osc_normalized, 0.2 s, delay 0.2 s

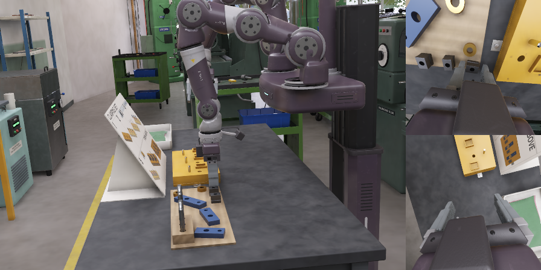R 343 -338 202, 7 48 -87, 100 -3 6, 94. L 333 151 34, -1 0 -100, -6 -100 0, 39. Base. Camera 378 1486 506, -2 -97 -24, -100 3 -6

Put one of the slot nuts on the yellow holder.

[0.000, 0.000, 0.000, 0.000, 0.000, 0.000, -1.00, -0.002, 0.006, -0.007, 0.000, 0.000, 0.000, 0.16, 0.000, 0.000, 0.000]
